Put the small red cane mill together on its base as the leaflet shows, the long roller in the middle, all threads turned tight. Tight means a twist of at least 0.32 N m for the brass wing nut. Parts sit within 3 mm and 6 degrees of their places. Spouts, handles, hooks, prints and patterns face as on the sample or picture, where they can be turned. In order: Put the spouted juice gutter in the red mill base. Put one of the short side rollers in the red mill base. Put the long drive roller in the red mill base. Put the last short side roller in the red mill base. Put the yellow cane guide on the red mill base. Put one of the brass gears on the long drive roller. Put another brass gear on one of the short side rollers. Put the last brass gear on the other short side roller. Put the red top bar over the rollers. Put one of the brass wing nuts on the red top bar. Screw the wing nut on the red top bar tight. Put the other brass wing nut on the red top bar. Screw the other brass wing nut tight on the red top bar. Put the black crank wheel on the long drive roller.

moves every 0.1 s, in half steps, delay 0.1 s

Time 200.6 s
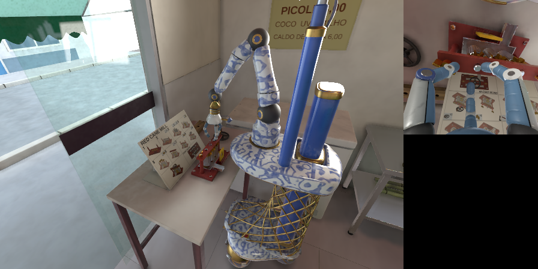C532 R509656492496600495427494432046t500468647i527515647m473515647e562528489

R486500530
R498500531
R510500528t500498501
R519502525t500497501
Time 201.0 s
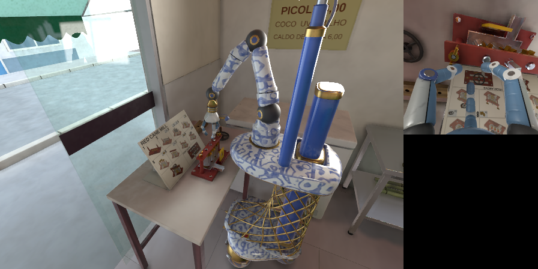C532 R507656498495600495427493432042t500474645i527515647m473515647e560530493

R526502515t500495501
R530500505t500495501
R530500494t500494501
R528500484t500495501
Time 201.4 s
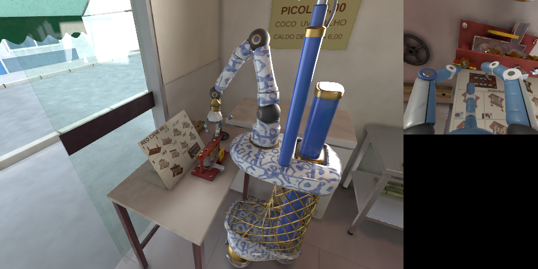C532 R512656500495600495427493432044t500471646i527515647m473515647e563529492

R520500474t500496501
R508500468t500497501
R498500468
R487500473
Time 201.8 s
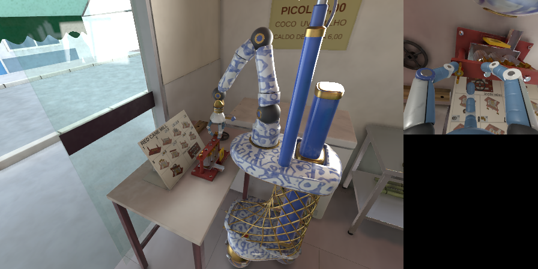C532 R516656495495600495427493431048t500466647i527515647m473515647e565527488

R478500479t500502500
R470500486t500504500
R469500498t500506499
R468502511t500507499
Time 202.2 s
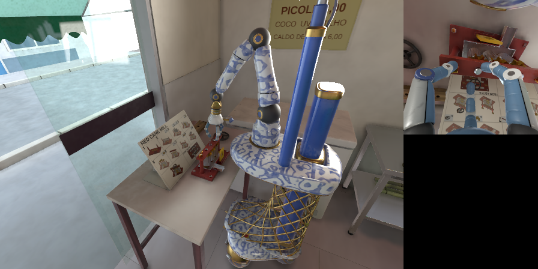C532 R511656491496600495427494432049t500464648i527515647m473515647e562528488

R471500523t500506498
R482500529
R496500532
R507500532
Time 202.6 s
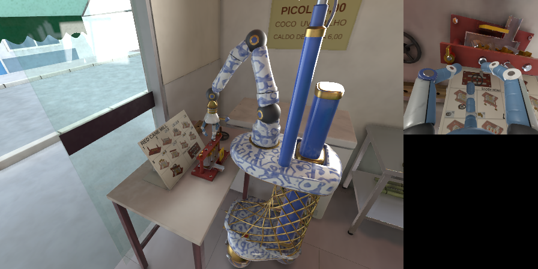C532 R507656496496600495427493432043t500472646i527515647m473515647e560530492

R517500525t500497501
R526500515
R530502505t500496502
R531502496t500495501
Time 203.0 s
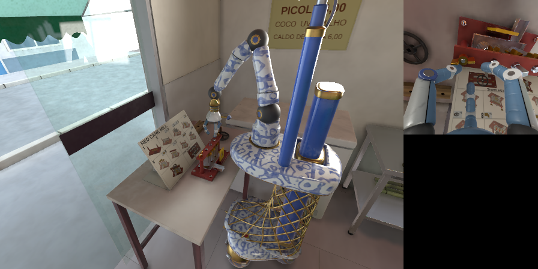C532 R511656500495600495427493432043t500472646i527515647m473515647e562529493

R527500487t500495501
R520500476
R511500469t500497501
R501500467
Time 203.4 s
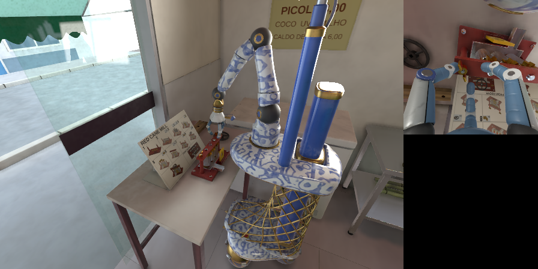C532 R515656497495600495427493431046t500468647i527515647m473515647e565528489

R489500470
R479500476t500502500
R472500486
R468500496t500505499
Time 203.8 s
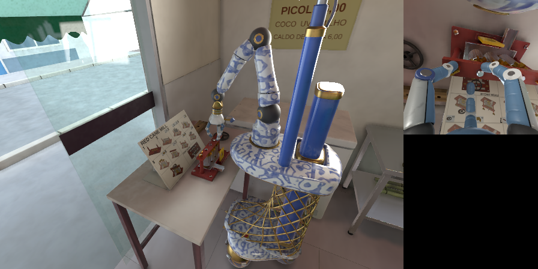C532 R513656492496600495427494431049t500464648i527515647m473515647e563527487

R467500509t500506498
R470500521t500506498
R481500527
R493500531
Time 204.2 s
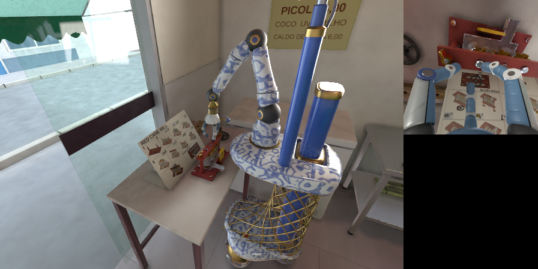C532 R507656494496600495427493432044t500471646i527515647m473515647e560529491

R506500530
R516502528t500498501
R525502518t500497501
R530500509t500496502
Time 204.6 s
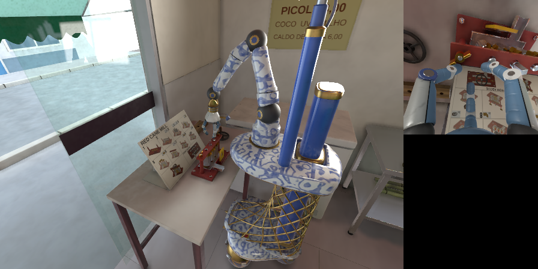C532 R509657500495600495427493432043t500473645i527515647m473515647e561530493

R530500498t500495501
R528500488t500495501
R517502489502488499500
R504504500505468496500t500497501
